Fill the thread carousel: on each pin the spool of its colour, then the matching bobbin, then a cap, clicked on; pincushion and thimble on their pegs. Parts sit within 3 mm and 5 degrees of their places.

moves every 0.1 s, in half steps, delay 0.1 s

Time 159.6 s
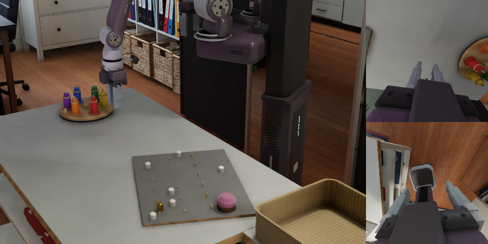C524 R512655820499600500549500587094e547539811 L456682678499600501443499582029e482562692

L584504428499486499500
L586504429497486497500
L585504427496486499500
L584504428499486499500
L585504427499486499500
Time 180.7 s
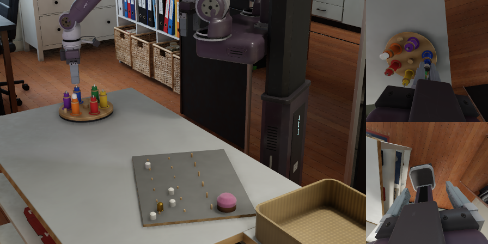C524 R512655820499600500549500587094e547539811 L406682742500600500484500599015e460583733

L503506500
L501506501
L503506500
hold
hold
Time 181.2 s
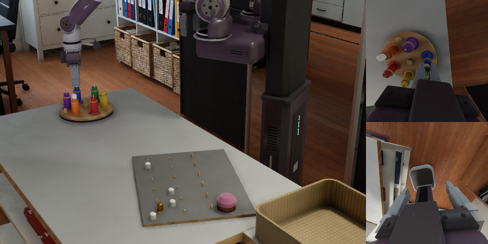C524 R512655820499600500549500587094e547539811 L406684742500600500485500599015e460584733

L503498500
hold
L503500500
L503508500
L503514500
L503518500
L503522500
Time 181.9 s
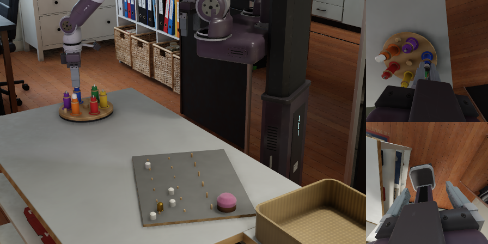C524 R513655820499600500549500587094e547539811 L406685742500600500485500599015e459586733

L503522500
L504520498
L504514498
L504508498
L504506498
